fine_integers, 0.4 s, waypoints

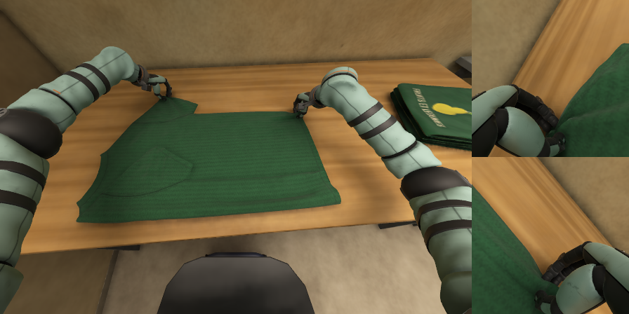R 660 -230 12, 0 0 -100, 100 9 0, 13, tips 14 31 101, 17 54 103, 3 60 104. L 758 284 12, 1 0 -100, -91 42 -1, 11, tips 14 -32 101, 17 -52 103, 3 -58 103. Base. Head 0 42. Camera 217 0 426, 53 0 -85, 0 -100 0
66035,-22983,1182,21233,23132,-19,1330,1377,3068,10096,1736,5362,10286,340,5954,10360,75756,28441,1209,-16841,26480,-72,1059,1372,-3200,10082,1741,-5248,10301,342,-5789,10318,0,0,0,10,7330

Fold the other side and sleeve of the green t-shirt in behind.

65634,-23069,1199,21244,23126,-11,0,1489,4812,9515,1736,3928,9932,395,4803,10167,75255,28675,1118,-16860,26490,-40,0,1610,-5380,9188,1676,-3437,9682,342,-4589,10018,-1,-4,1,-3,7314
